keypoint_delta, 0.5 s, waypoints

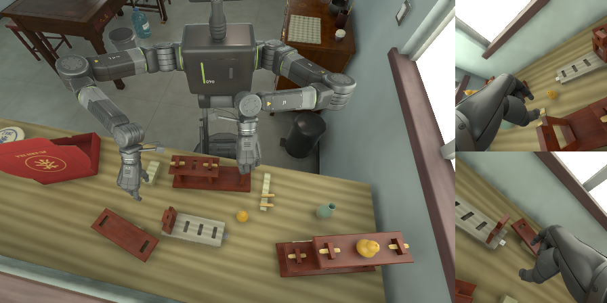R -315 758 293, 0 100 1, -15 1 -99, 38, tips 15 10 124, 15 83 125, 6 43 74, -10 40 66, -21 39 59. L 48 674 342, 5 100 -1, 0 1 100, 11, tips 15 -28 124, 15 -66 125, 7 -43 74, -10 -40 66, -22 -40 59. Base. Camera 947, -1 86 51, 100 1 0

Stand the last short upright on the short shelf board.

R580518418502501494499500503t500500500i500500500m500500500r500500501l500500500 L610507459509498498509499507t500500500i500500500m500500500r500500500l500500500 B500500500
